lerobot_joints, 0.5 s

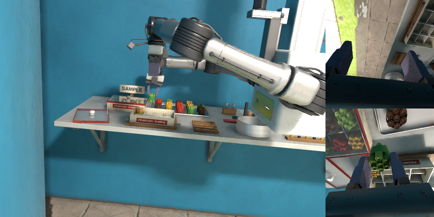R joints 91 68 -91 90 88 -84 113, 541 -475 124, 10 -1 -99, -99 1 -10, 39. L joints 108 4 -89 77 108 -96 74, 513 -71 286, 0 0 -100, 0 -100 0, 94. Torso joints 278. Base. Camera 443 997 407, 2 -97 -24, -100 -4 8
{"right_j1.pos": 90.9, "right_j2.pos": 67.8, "right_j3.pos": -91.3, "right_j4.pos": 90.2, "right_j5.pos": 87.9, "right_j6.pos": -84.3, "right_j7.pos": 113.1, "right_grip.pos": 41, "left_j1.pos": 108.5, "left_j2.pos": 4.3, "left_j3.pos": -89.2, "left_j4.pos": 77.4, "left_j5.pos": 107.6, "left_j6.pos": -96.0, "left_j7.pos": 74.2, "left_grip.pos": 100, "t1.pos": 278.4, "forward.pos": 0.0, "left.pos": 0.0, "turn_left.pos": 0.0}

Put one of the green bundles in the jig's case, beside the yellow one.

{"right_j1.pos": 90.2, "right_j2.pos": 57.7, "right_j3.pos": -90.7, "right_j4.pos": 96.0, "right_j5.pos": 83.5, "right_j6.pos": -81.5, "right_j7.pos": 129.4, "right_grip.pos": 39, "left_j1.pos": 108.5, "left_j2.pos": 4.3, "left_j3.pos": -89.3, "left_j4.pos": 77.5, "left_j5.pos": 107.6, "left_j6.pos": -95.9, "left_j7.pos": 74.2, "left_grip.pos": 100, "t1.pos": 279.0, "forward.pos": -0.1, "left.pos": 0.0, "turn_left.pos": 0.0}
